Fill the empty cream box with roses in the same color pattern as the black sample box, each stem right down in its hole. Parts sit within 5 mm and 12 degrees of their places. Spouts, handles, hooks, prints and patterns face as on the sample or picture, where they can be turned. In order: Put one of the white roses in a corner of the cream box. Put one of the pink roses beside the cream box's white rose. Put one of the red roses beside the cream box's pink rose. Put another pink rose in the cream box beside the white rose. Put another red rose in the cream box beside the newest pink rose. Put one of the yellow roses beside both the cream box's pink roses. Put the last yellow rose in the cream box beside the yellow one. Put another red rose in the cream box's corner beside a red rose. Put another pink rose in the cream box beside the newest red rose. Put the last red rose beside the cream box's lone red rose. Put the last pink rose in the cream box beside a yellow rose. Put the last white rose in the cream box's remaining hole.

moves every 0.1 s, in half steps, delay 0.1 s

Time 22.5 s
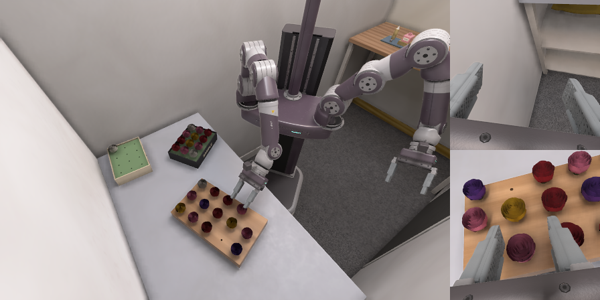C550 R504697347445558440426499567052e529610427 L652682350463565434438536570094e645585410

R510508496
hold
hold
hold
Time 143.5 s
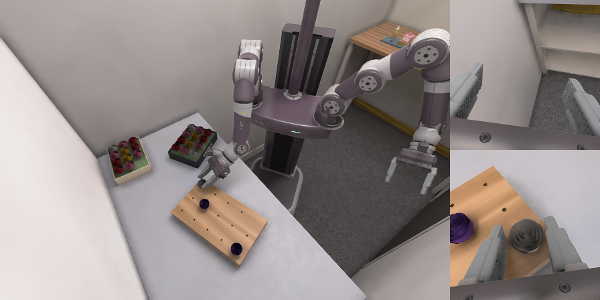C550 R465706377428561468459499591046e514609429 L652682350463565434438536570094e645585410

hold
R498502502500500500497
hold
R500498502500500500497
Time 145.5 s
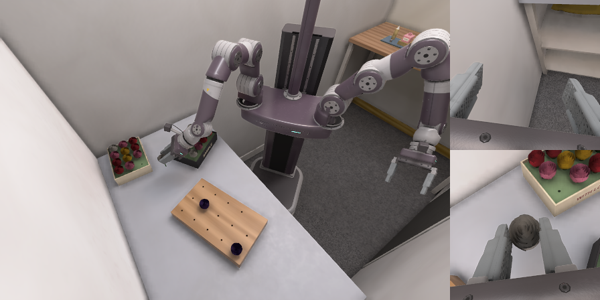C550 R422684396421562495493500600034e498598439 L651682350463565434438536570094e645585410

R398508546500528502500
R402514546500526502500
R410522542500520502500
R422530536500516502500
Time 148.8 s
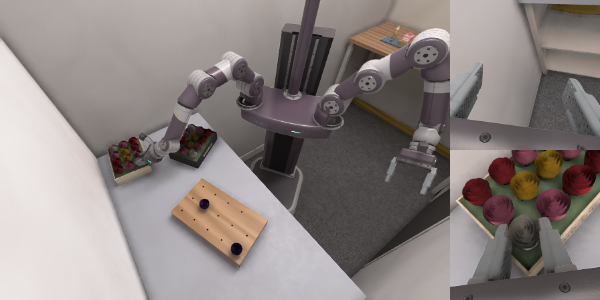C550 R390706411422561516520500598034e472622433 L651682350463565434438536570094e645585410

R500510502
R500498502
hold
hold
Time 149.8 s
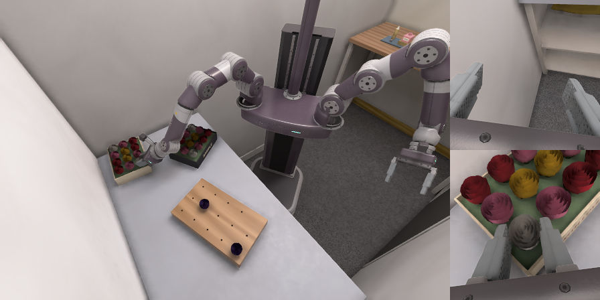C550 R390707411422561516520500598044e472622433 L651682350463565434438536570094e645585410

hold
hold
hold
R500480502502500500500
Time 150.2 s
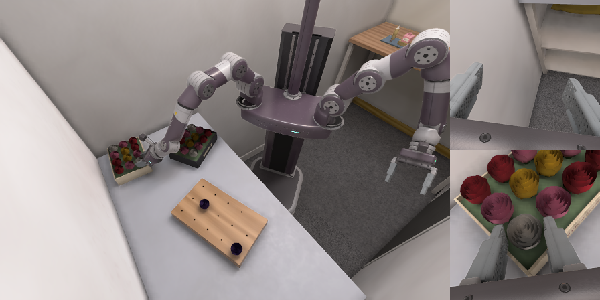C550 R390707411422561516520500598044e472623433 L651682350463565434438536570094e645585410

R502460502
R504440502
R506426500500498500540
R510422500500500500540
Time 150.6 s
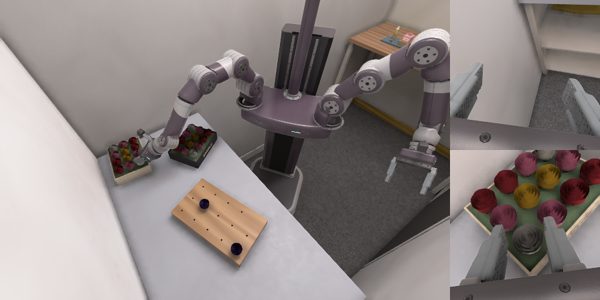C550 R390698411422561516520499598044e474617434 L651682350463565434438536570094e645585410

R512426498500500500536
R514436498
R514448500
R512462500
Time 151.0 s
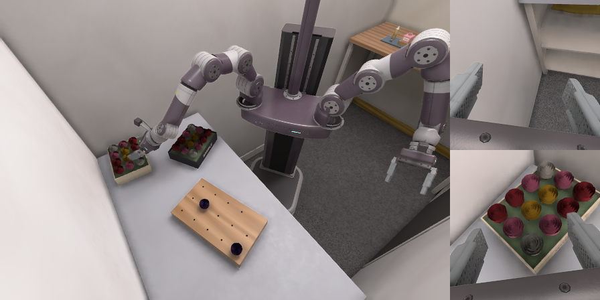C550 R393683411422561516519499598094e479606437 L651682350463565434438536570094e645585410

R508474500
R504488502
R502494502
hold
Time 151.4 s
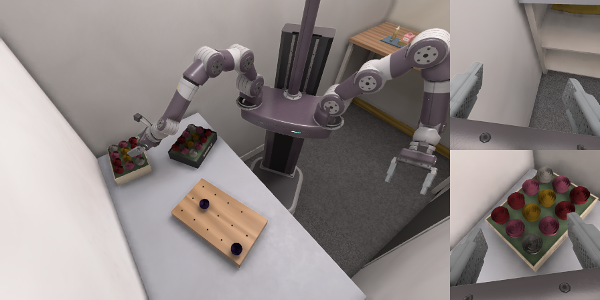C550 R395679410422561516519499598094e481602438 L651682350463565434438536570094e645585410

hold
R500500502
hold
hold
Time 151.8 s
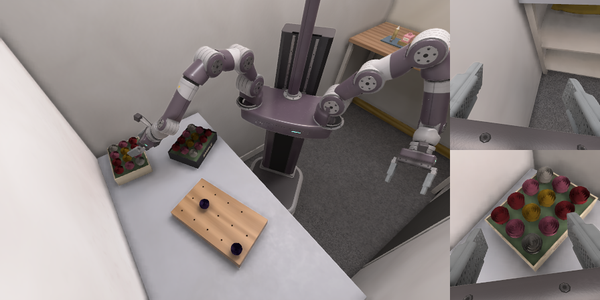C550 R395679410422561516519499598094e482602438 L651682350463565434438536570094e645585410

hold
hold
hold
hold
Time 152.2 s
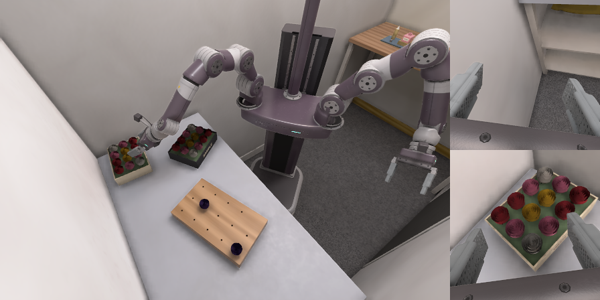C550 R395679410422561516519499598094e481602438 L651682350463565434438536570094e645585410

done
